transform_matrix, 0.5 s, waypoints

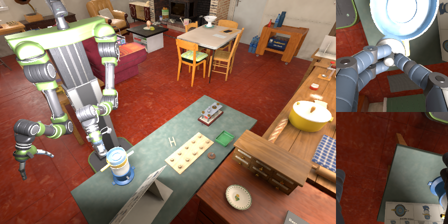R 385 -479 1066, 0 0 -100, -34 94 0, 126, tips 0 -75 145, 12 74 147, -12 74 146. L 546 -187 1074, 1 0 -100, 97 -26 1, 3, tips 0 10 145, 12 -9 147, -12 -10 146. Base. Camera 1253 -320 1875, -55 51 -66, 70 72 -3
right matrix: -0.940 -0.341 -0.002 0.385 -0.341 0.940 0.002 -0.479 0.001 0.003 -1.000 1.066; gripper: 0.126; thumb: 0.000 -0.075 0.145; index: 0.012 0.074 0.147; middle: -0.012 0.074 0.146
left matrix: 0.256 0.967 0.006 0.546 0.967 -0.256 -0.003 -0.187 -0.001 0.007 -1.000 1.074; gripper: 0.003; thumb: 0.000 0.010 0.145; index: 0.012 -0.009 0.147; middle: -0.012 -0.010 0.146
base: 0.000 0.000 0.000

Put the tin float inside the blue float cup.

right matrix: -0.940 -0.341 -0.002 0.385 -0.341 0.940 0.001 -0.479 0.002 0.002 -1.000 1.066
left matrix: 0.144 0.990 0.003 0.580 0.990 -0.144 -0.004 -0.133 -0.004 0.003 -1.000 1.036; gripper: 0.000; thumb: 0.000 0.004 0.143; index: 0.012 -0.003 0.145; middle: -0.012 -0.007 0.145
